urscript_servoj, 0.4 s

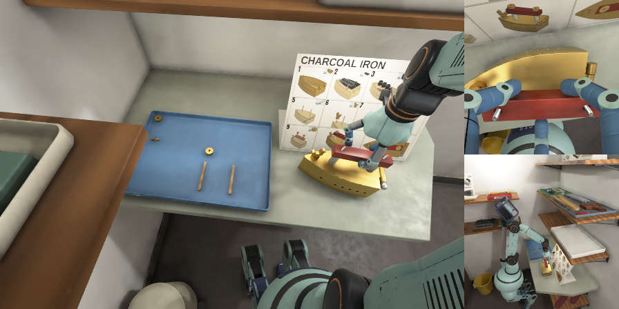R joints 29 -5 123 4 50 110, 292 -174 143, 1 -5 -100, -79 -62 3, 55, tips 0 -35 147, 30 16 147, -33 18 146. Torso joints 162. Base. Head -7 59. Camera 48 202 597, 51 -6 -86, -11 -99 0
servoj([0.5128, -0.0866, 2.1521, 0.0681, 0.8730, 1.9286])
rq_move(156)
set_thumb([0.000, -0.035, 0.147])
set_index([0.030, 0.016, 0.147])
set_middle([-0.033, 0.018, 0.146])
set_torso([0.162])
set_base([0.000, 0.000, 0.0000])
set_head([-0.1138, 1.0286])

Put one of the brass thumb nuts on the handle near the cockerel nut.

servoj([0.5160, -0.1041, 2.1362, 0.0671, 0.9061, 1.9278])
rq_move(154)
set_thumb([0.000, -0.036, 0.147])
set_index([0.031, 0.017, 0.146])
set_middle([-0.032, 0.018, 0.147])
